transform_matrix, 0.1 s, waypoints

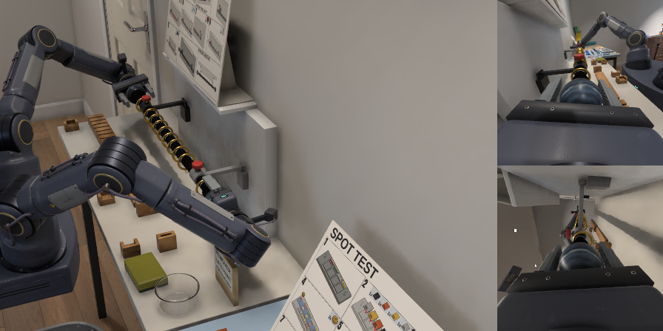R 465 -310 147, -1 100 0, 14 1 -99, 72. L 460 319 149, 1 -100 0, -98 -1 -22, 70. Base. Camera 32 -1609 954, 33 82 -47, 92 -38 -2
right matrix: 0.990 0.142 -0.012 0.465 0.011 0.006 1.000 -0.310 0.142 -0.990 0.005 0.147; gripper: 0.072
left matrix: -0.218 -0.976 0.006 0.460 0.000 -0.006 -1.000 0.319 0.976 -0.218 0.002 0.149; gripper: 0.070
base: 0.000 0.000 0.000

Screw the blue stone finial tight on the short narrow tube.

right matrix: 0.917 0.399 -0.013 0.465 0.011 0.007 1.000 -0.311 0.399 -0.917 0.001 0.147; gripper: 0.070
left matrix: 0.168 -0.986 0.006 0.460 0.001 -0.006 -1.000 0.319 0.986 0.168 0.000 0.149; gripper: 0.051
base: 0.000 0.000 0.001
